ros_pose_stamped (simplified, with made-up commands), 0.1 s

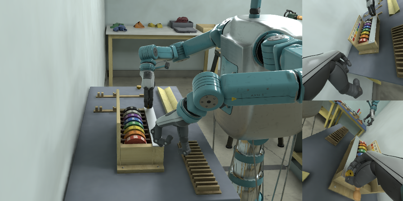R 421 -102 108, 0 0 -100, 16 99 0, 18, tips 15 29 124, 24 62 126, 6 62 125. L 406 444 174, 0 0 -100, -73 68 0, 30, tips 16 -15 107, 16 -78 108, 6 -44 74. Base. Camera 531 1236 601, -8 -94 -34, -100 8 3
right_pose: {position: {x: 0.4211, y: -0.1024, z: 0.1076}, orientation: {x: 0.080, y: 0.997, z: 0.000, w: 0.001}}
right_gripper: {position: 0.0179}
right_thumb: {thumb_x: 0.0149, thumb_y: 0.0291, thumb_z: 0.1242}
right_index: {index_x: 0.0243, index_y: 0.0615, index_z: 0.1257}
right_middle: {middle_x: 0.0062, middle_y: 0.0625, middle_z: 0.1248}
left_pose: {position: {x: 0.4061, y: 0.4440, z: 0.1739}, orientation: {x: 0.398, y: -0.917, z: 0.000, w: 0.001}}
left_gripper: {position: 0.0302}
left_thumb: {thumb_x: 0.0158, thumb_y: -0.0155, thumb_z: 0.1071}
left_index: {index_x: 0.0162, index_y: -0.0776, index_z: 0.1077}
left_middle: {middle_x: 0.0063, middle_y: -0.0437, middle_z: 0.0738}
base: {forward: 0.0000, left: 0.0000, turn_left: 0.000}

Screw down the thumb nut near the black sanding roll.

right_pose: {position: {x: 0.4210, y: -0.1024, z: 0.1071}, orientation: {x: 0.146, y: 0.989, z: 0.001, w: 0.001}}
right_gripper: {position: 0.0029}
right_thumb: {thumb_x: 0.0198, thumb_y: 0.0611, thumb_z: 0.1116}
right_index: {index_x: 0.0207, index_y: 0.0430, index_z: 0.1187}
right_middle: {middle_x: 0.0060, middle_y: 0.0496, middle_z: 0.1189}
left_pose: {position: {x: 0.4063, y: 0.4438, z: 0.1738}, orientation: {x: 0.398, y: -0.917, z: 0.000, w: 0.001}}
left_gripper: {position: 0.0299}
left_thumb: {thumb_x: 0.0158, thumb_y: -0.0154, thumb_z: 0.1071}
left_index: {index_x: 0.0161, index_y: -0.0777, index_z: 0.1077}
left_middle: {middle_x: 0.0066, middle_y: -0.0434, middle_z: 0.0733}
base: {forward: 0.0000, left: 0.0001, turn_left: 0.000}
